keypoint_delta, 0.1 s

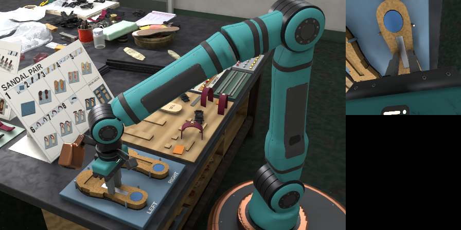R -178 753 761, 0 100 0, -44 0 -90, 22. Camera 805, -1 55 83, 100 1 0

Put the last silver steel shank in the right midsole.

R500493500503500507497500494
